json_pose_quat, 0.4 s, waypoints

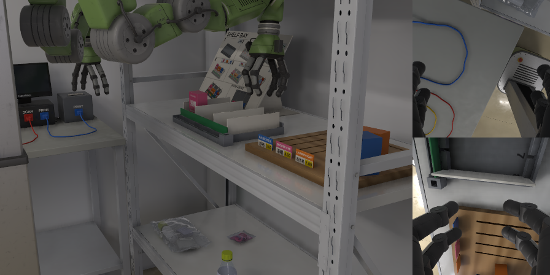R 561 -86 136, -13 -11 -98, 99 9 -14, 52, tips 18 -34 146, 18 34 146, -18 34 146, -18 -34 146. L 238 525 81, 0 0 -100, 32 -95 0, 126, tips 18 74 147, 18 -74 147, -18 -74 147, -18 74 147. Base. Camera -166 -1137 359, 45 85 -27, 89 -46 -1
{"right": {"position": [0.561, -0.086, 0.136], "rotation": [0.012, -0.668, -0.739, 0.086], "gripper": 0.052, "thumb": [0.018, -0.034, 0.146], "index": [0.018, 0.034, 0.146], "middle": [-0.018, 0.034, 0.146], "ring": [-0.018, -0.034, 0.146]}, "left": {"position": [0.238, 0.525, 0.081], "rotation": [0.002, 0.987, 0.160, 0.001], "gripper": 0.126, "thumb": [0.018, 0.074, 0.147], "index": [0.018, -0.074, 0.147], "middle": [-0.018, -0.074, 0.147], "ring": [-0.018, 0.074, 0.147]}, "base": [0.000, 0.000, 0.000]}

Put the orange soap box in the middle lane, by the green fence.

{"right": {"position": [0.598, -0.232, 0.137], "rotation": [-0.009, -0.648, -0.754, 0.108], "index": [0.018, 0.033, 0.146]}}
